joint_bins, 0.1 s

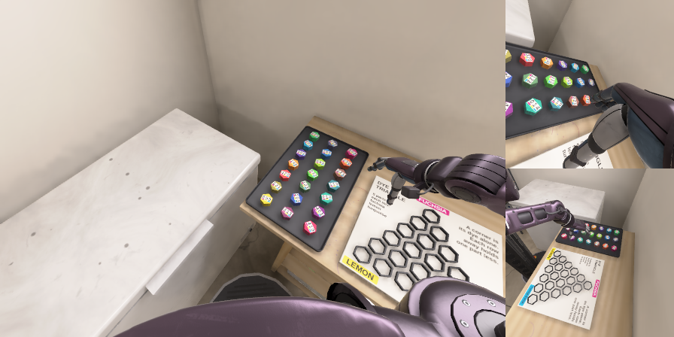R joints 67 106 -84 133 58 -43 42, 348 -362 1021, 0 0 -100, 100 0 0, 81, tips 13 -10 103, 18 89 104, 3 90 105, -11 90 102, -24 88 86. Torso joints 741. Base. Camera 122 -9 1452, 57 -4 -82, -8 -100 0

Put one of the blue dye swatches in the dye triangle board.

126 128 130 128 128 128 128 255 128 128 128 128 128 128 128 128 128 128 128 128 128 128 128 119 128 128 128
